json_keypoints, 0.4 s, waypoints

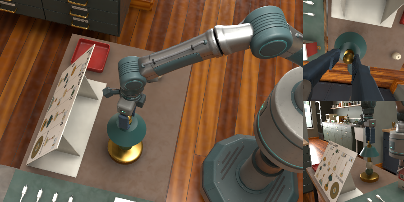R 516 465 1034, -1 -1 -100, 26 -96 0, 37. Base. Camera 187 976 2241, 22 -43 -88, -81 -58 8
{"arm": {"points": [517.5, 465.7, 1153.5, 508.9, 492.3, 1033.4, 523.8, 437.5, 1033.6]}, "base": [0.0, 0.0, 0.000]}

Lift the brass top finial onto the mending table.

{"arm": {"points": [513.1, 464.9, 1153.5, 513.6, 492.5, 1033.3, 510.2, 435.8, 1033.7]}, "base": [-0.2, 0.0, 0.000]}
